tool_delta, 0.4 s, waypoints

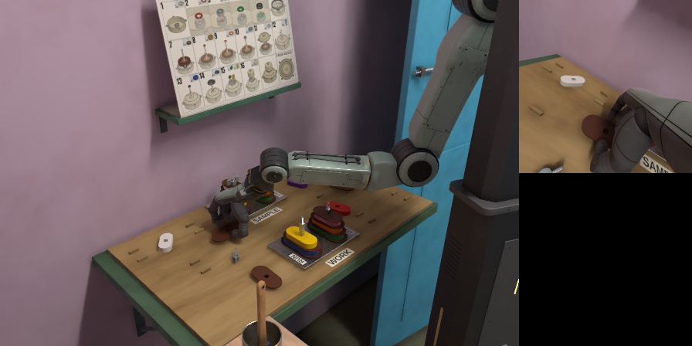R -100 751 1095, -11 99 -12, -72 1 69, 26, tips 23 25 129, 22 87 131, 8 53 84, -13 49 75. Base. Camera 777, -1 46 89, 100 2 0

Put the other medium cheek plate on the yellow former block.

R485451447507499456485t500508497i501491497m500500496r500501498 B500500500
